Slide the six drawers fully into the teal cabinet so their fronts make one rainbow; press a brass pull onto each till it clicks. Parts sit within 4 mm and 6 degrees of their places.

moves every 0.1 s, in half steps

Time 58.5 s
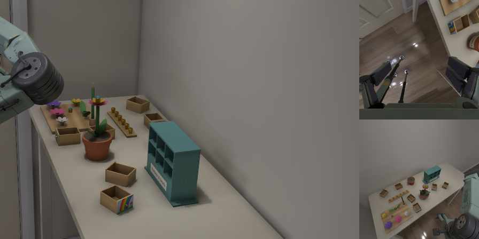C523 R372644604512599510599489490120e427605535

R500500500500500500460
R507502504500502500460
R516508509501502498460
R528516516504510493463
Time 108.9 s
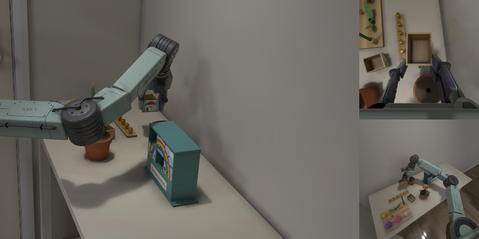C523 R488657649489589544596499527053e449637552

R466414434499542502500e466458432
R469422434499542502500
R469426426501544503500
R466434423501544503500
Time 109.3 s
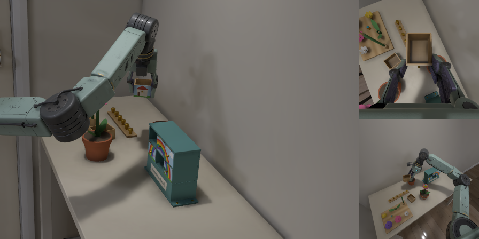C523 R481640634503589545600500495053e440628537

R466442415500544500500
R469452410500542500500
R470464404499542502500
R470476400499542502500
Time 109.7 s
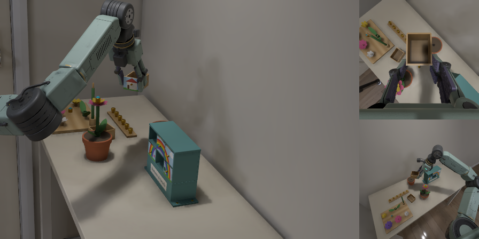C523 R474629615517589542593500463053e426621521

R473488394499544502500
R479502393499544502500
R485522394499544502500
R492538398500542500500
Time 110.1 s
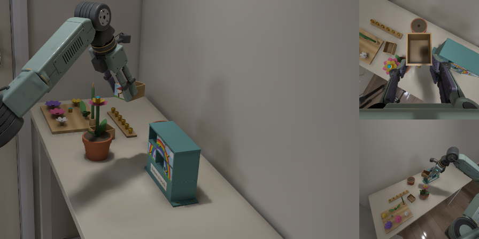C523 R469630592530589534576500435053e408621507

R503554407500542500500
R511568414500544500500
R520582426499540502500
R524590435499534502500
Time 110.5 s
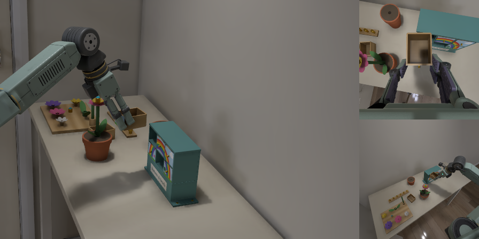C523 R471644574539589524552500415053e394629498

R527592442500526500500
R527586446499518497500e477554484
R525574457
R524556470
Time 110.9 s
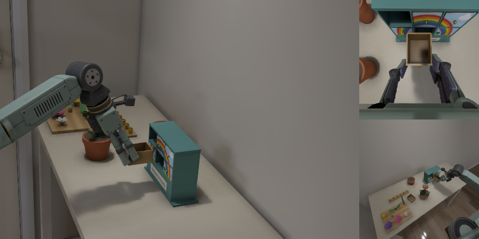C523 R477663562542589518540500408053e388639494

R523530488
R521510500
R511500504
hold
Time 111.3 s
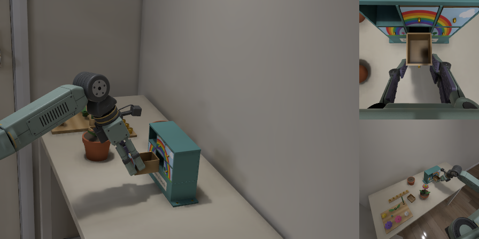C523 R481667561542589518540500408053e390641495

hold
hold
hold
R505500503499502502500
R510500506
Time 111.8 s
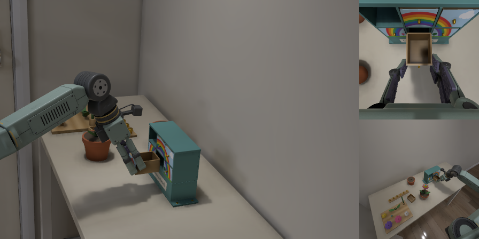C523 R482666562542589517539500408053e391641495

R517500507
R520500509
R528502512
R534502513
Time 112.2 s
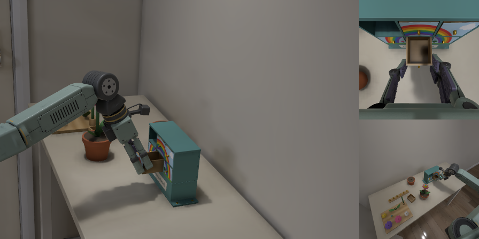C523 R487667564541589517539500408053e395640496

R533502515
R530500513
R520500509
R512500507
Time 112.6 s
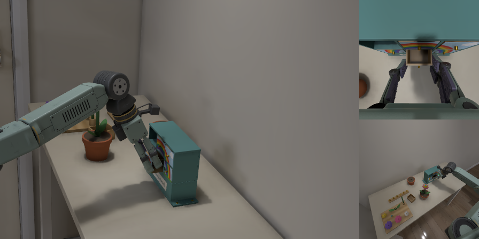C523 R492667566541589517539500408053e401639499

R506500501
hold
R500500500
hold
R500500500500500500511
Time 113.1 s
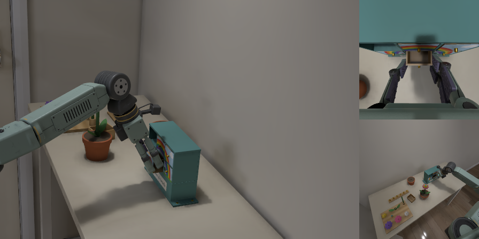C523 R493667566542589517539500408053e402639499

hold
R498502499
R494502499
R492502498
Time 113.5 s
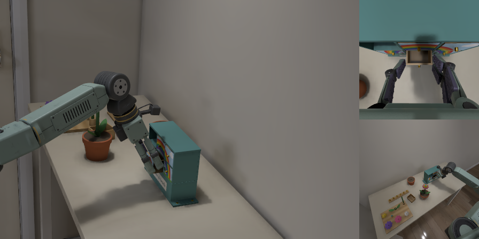C523 R492667566542589517539500408064e401639499

R489500496
R483500493
R470500487
R461500487
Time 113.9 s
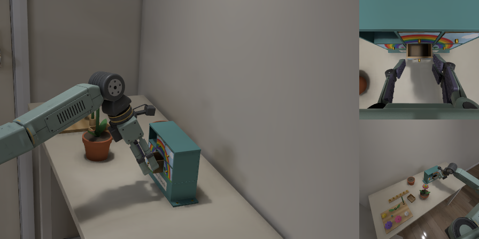C523 R488667565542589517539499408064e398639497

R466498499
R481500512502500501480
R506500522
R526500522
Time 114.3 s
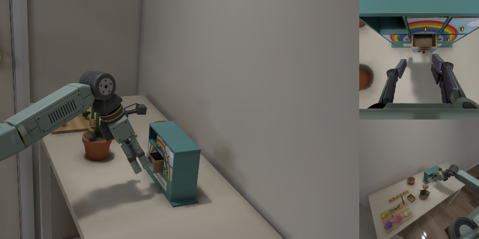C523 R484667566542589518539500408057e395640497

R535500520
R531500514
R523500509
R515500506
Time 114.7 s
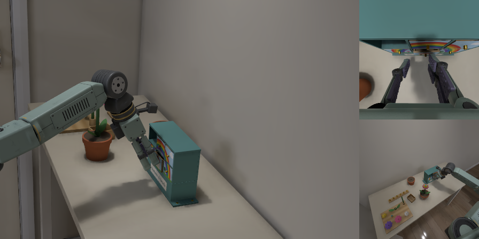C523 R491667569541589518539500408044e402638499

R510500503
R508500502
hold
hold
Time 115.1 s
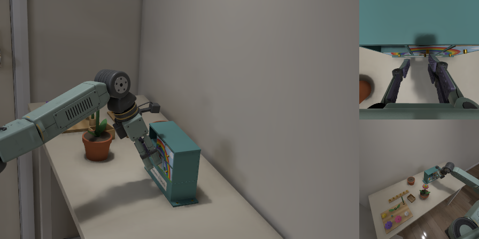C523 R492667570541589518539500408044e403638500

R494494499
R486484496503498499500
R474470501510498499500
R469456510523498500532
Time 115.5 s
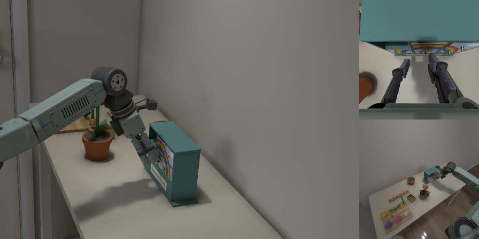C523 R489664570541589521540503408044e401638499

R473442531545500498500
R481432549564500498500
R485418549573500498500
R490406538575502498500
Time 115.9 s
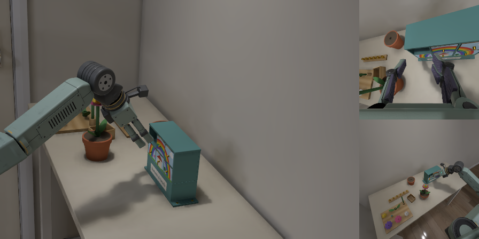C523 R484649578543572555540540417066e397650497

R493396524575504495500
R493386508575506495500
R493382489575508495500
R494384474572508496500
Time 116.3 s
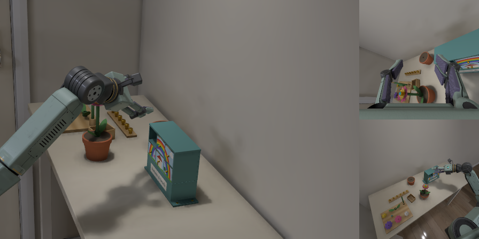C523 R482625580548532582539576448076e394666498

R499386458568508495500
R502386445568510495500
R502392432566512494500
R506400422565514496500
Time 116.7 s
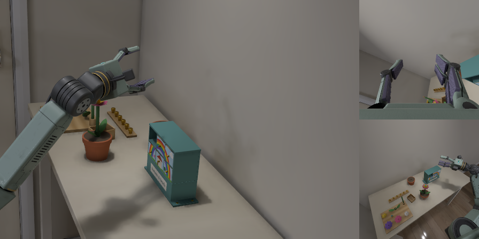C523 R482601569554489583539591486076e393677500

R513408410565516496500
R519414400564518498500
R526426392561520498500
R535438388560522500500
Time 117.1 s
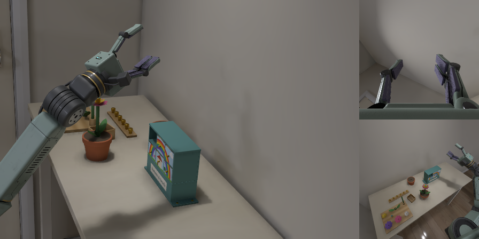C523 R486583548563455563541588523076e392682502

R550454386559526502500
R564470394557530505500
R572484417550528506500
R569500441540524507500e441352454
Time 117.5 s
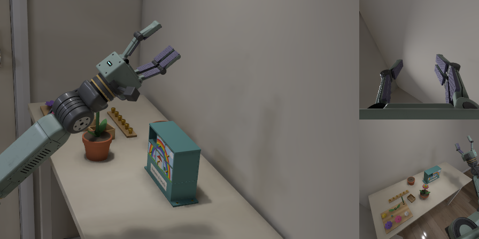C523 R498575527573438528545575548076e385670495

R576512449537522512500e468350472
R594524453543522522500
R614536462550522529500
R616552480552518535500
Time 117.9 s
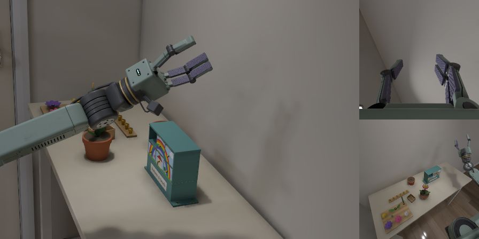C523 R518579518583445498544564563076e385640493

R612566498550514541500
R604578516547512546500e562386548
R590584532544512548500e565410552
R576590549542512552500e573452549
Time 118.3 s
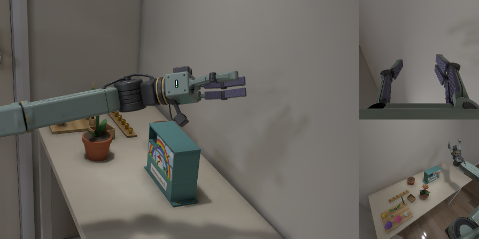C523 R540594520594477476533550580076e399621502

R563598562539510557500e579484548
R544596576535508560500e575488550
R523590587530506559500e575500550
R502584596528504560500
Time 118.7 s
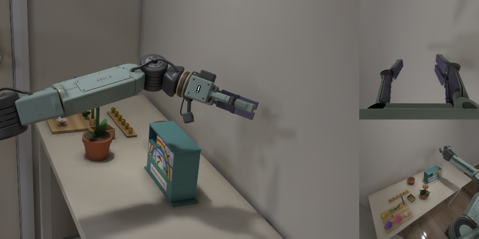C523 R549614536592524470520539590076e415619512

R486582603525504561500
R467568608520502558500e552474562
R454558612516500556500e543466565
R440548615513498556500e540466567
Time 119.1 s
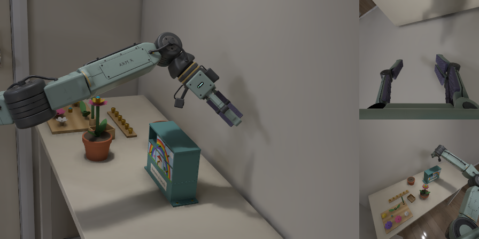C523 R543630559572564475506530595076e426614525

R433536611511498553500e541478565
R424530615509494552500e541482568
R420522613506492550500e536488565
R415518615504490549500e536492569
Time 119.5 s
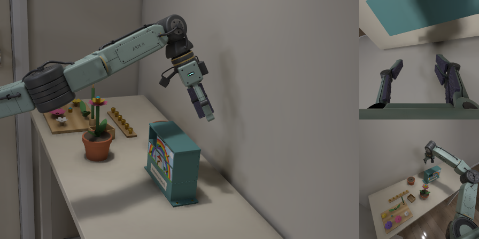C523 R527636583544588482491524597076e434610539

R414514612502488545500e531496566
R411512613501484542500e529498565
R414512612500482539500e528502567
R415520615502482536500e530510568
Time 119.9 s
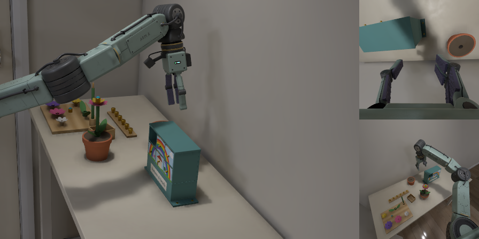C523 R508639608516598486473518595076e441609553

R422526610501482533500e526514566
R454518568501488519500
R485508521
hold
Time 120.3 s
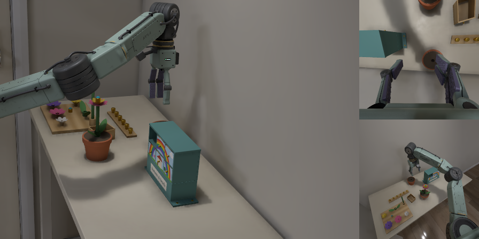C523 R497642623503599487462513592076e444611562

hold
hold
R503500499
R488514525501496505500
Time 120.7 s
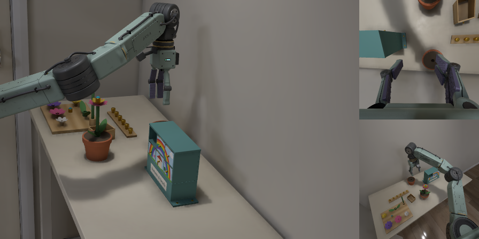C523 R497643623503599488463513592076e444611562

R460540574501486514500
R438560607501478519500e523534560
R429568609501478519500e519532559
R425568597502480517500e511516553
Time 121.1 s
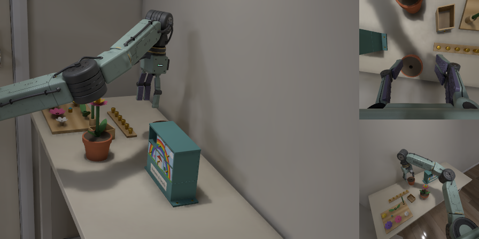C523 R486654642493599488450507586076e448617573

R421570588502482517500e509518544
R429564558501486514500e509526524
R440560523501492510500e509530496
R455548497e507524476
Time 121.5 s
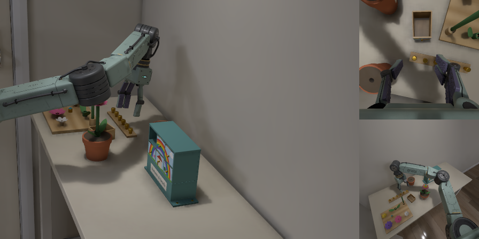C523 R470668655484598487440501580076e450622578

R472530488e503514474
R487516490502500501500
R496506495
hold
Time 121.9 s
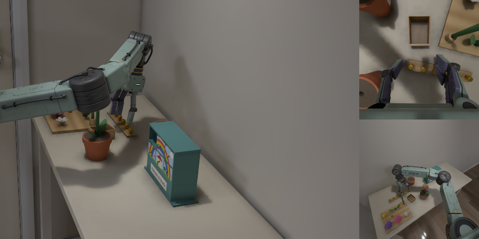C523 R466673653484598487440500580076e451624575

hold
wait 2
R495506497
R487514490
R474524480
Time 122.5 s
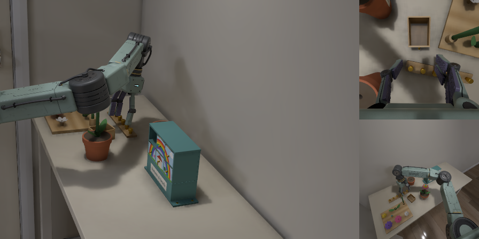C523 R465674652483598487440500580076e451625573

R467530474
R467530474
R473524479502498501493e497506473
R482518487
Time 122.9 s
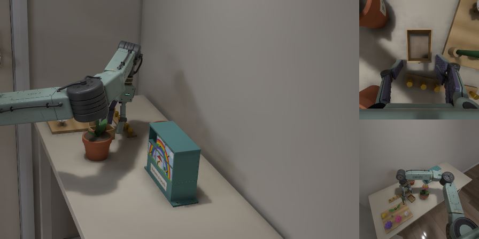C523 R458680647484598488440500580075e451628566

R492512493499500502471
R497506498
R497502498
hold
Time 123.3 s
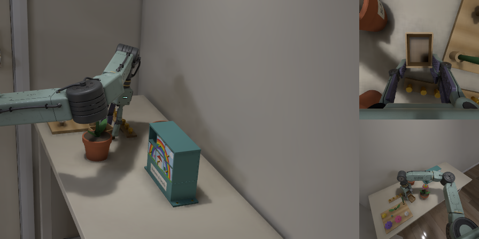C523 R457682646483598487440500580054e451628565

hold
hold
R502488501
R504474500
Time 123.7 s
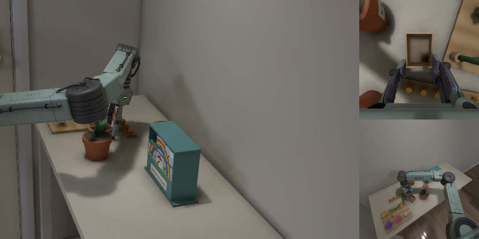C523 R457681646483598487440500580053e450628565

R523460500500496500500
R546450501500488500500
R566450501500472500500e493462528
R574452499500458500500e490452533
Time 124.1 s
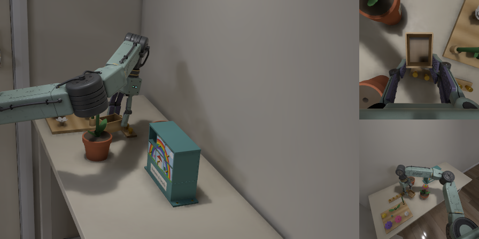C523 R466671646484598486432499573053e450623569

R564452489499448497500e492466525
R551456476499442497500e494478510
R536456466501438498500
R525456457500438500500
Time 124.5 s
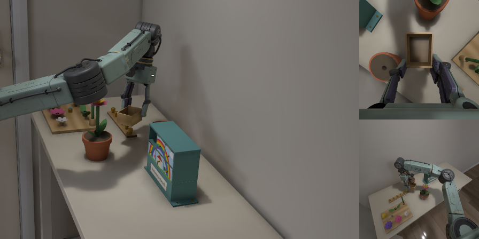C523 R477661641491598481408499539053e448617571

R516458452500438500500
R510460450500440500500e486484460
R504462449498440499500e483482453
R499460446498438499500e483486451
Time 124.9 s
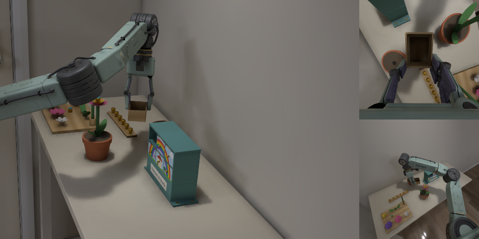C523 R480652631501598479400500494053e446614562

R497462445500438500500e474476445
R497464445500440500500e467468441
R493464448499440502500e469480442
R492466447499438502500e473496443
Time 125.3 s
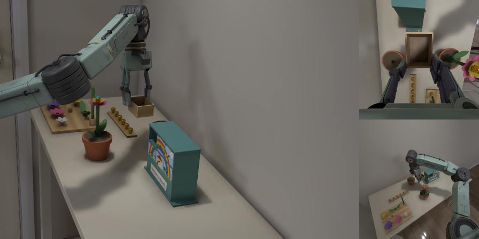C523 R479644619511598482413500450053e439610550

R491468444499438502500e475508439
R491470444500440500500e474508441
R490472441500440500500e460494437
R490476441499440502500e457498438
